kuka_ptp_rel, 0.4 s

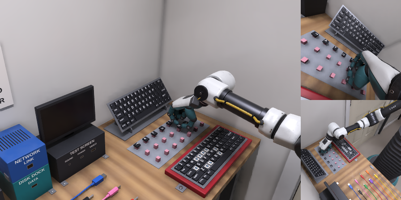R joints 21 33 72 34 -58 -5, 534 -488 820, 0 0 -100, 100 -10 0, 4, tips 18 33 106, 18 60 108, 6 43 67, -10 41 60, -21 40 54. Torso joints 377. Base. Camera 202 226 1360, 47 -73 -49, -82 -56 5

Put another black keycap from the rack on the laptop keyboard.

PTP_REL {A1 -16.43, A2 8.14, A3 19.56, A4 2.41, A5 -0.13, A6 12.98}
GRIP(0.0)
